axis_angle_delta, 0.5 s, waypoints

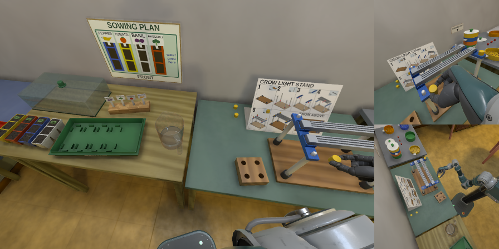R 209 -533 276, 71 22 -67, 31 -95 1, 9, tips 15 30 124, 15 63 125, 7 45 63, -10 42 56, -22 41 51. Base. Head -15 52. Camera 123 -24 737, 59 -16 -79, -26 -97 0

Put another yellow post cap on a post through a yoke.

position: 1.1 0.4 0.3; rotation: 0.25 -0.10 -0.96 0.8; gripper: 0.0; thumb: 0.2 1.9 -0.7; index: 0.3 -1.8 -0.6; middle: 0.0 0.0 0.0; ring: 0.0 0.0 0.0; little: 0.1 -0.1 0.1
base: 0.0 0.0 0.0
